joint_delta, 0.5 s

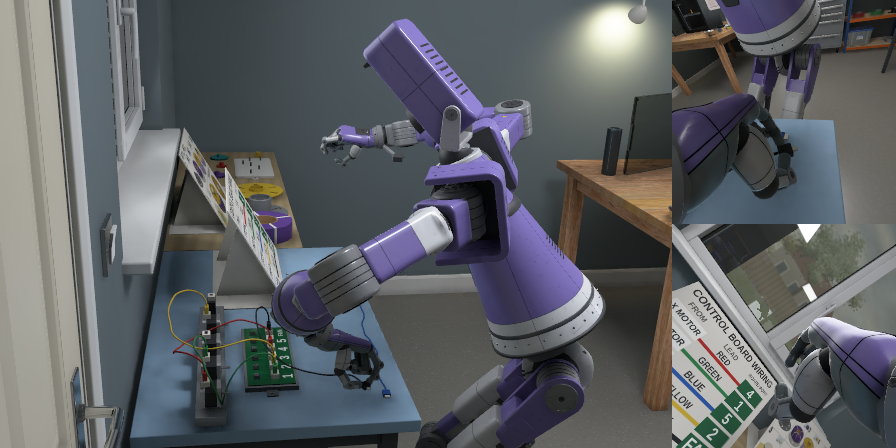R joints 90 115 -70 123 20 3 54, 467 -424 335, 71 -7 -70, 65 44 62, 14, tips 17 27 106, 17 67 108, 7 43 74, -10 40 66. L joints 107 63 -118 115 -66 75 96, 225 241 34, -35 24 -91, 67 74 -6, 4, tips 18 -34 106, 18 -61 107, 7 -44 64, -10 -42 56. Torso joints 403. Base. Camera 0 1576 843, 20 -92 -32, -97 -22 3

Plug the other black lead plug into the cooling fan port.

R500500500500500500500501t499500500i500501500m500500500r500500500 L487612561526595410387496t500497499i500503499m500500500r500501500 B500500500
